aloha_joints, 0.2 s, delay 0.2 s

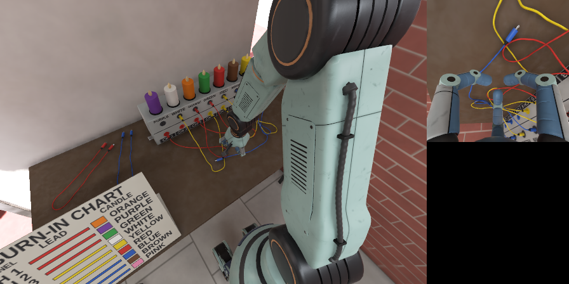R joints 12 18 132 -22 9 11, 381 -111 87, 22 -14 -97, 97 -2 22, 24, tips 0 -20 132, 17 10 132, -17 10 132. Torso joints 270. Base. Head -28 54. Camera 37 176 710, 52 -28 -81, -47 -88 0
[0.218, 0.312, 2.306, -0.386, 0.152, 0.198, 0.17, 0.000, -0.020, 0.132, 0.017, 0.010, 0.132, -0.017, 0.010, 0.132, 0.270, 0.000, 0.000, 0.000, -0.486, 0.940]

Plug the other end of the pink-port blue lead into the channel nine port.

[0.263, 0.401, 2.127, 0.041, 0.448, -0.047, 0.17, 0.000, -0.020, 0.132, 0.018, 0.010, 0.133, -0.017, 0.010, 0.132, 0.270, 0.000, 0.000, 0.000, -0.486, 0.940]
